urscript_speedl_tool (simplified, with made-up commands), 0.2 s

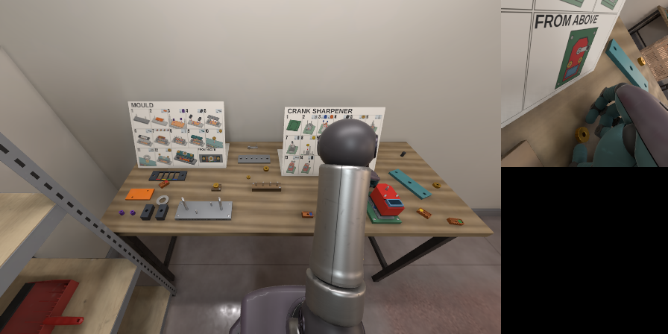R 473 639 513, 6 99 -15, 93 0 37, 17, tips 18 25 107, 17 69 108, 6 44 74, -10 40 66, -22 39 59. Base. Head 0 45. Camera 1418, 0 71 71, 100 0 0

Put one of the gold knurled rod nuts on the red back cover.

speedl(in_tool([0.000, 0.001, 0.002, 0.01, 0.00, -0.02]), a=5)
rq_move(211)
set_thumb([0.000, 0.000, 0.000])
set_index([0.000, 0.000, 0.000])
set_middle([0.000, 0.000, 0.000])
set_ring([0.000, 0.000, 0.000])
set_little([0.000, 0.000, 0.000])
set_base([0.000, 0.000, 0.00])
set_head([0.00, 0.00])
